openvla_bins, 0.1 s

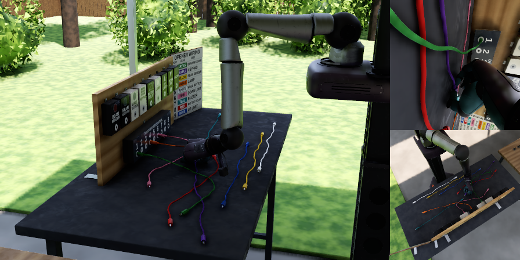R -3 115 1737, -4 36 93, -100 0 -4, 4, tips 17 30 106, 19 56 108, 7 43 74, -10 40 66, -22 39 59. Base. Camera 645, 0 -95 -31

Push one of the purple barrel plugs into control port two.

128 128 128 128 128 128 0 128 133 125 129 124 125 128 128 127 128 128 127 128 128 127 128 128 128
